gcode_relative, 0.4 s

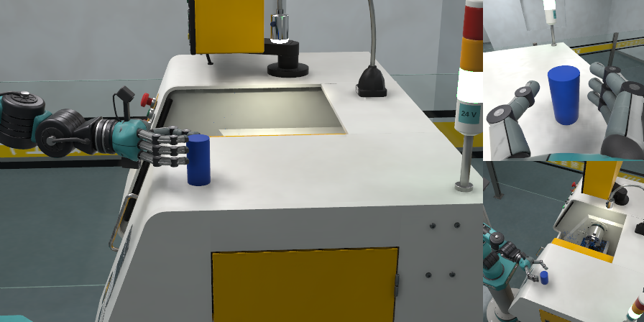R 498 -122 1422, 97 -25 -1, -25 -97 0, 57, tips 0 -36 122, 19 36 123, 0 36 123, -19 36 123. Camera 529 -1418 1871, 5 94 -35, 100 -5 -1

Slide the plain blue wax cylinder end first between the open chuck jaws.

G91 G1 X9.4 Y-2.3 Z-0.7 A0.0 B0.0 C0.0 S60.2
M100 (thumb) 0.0 1.6 0.1
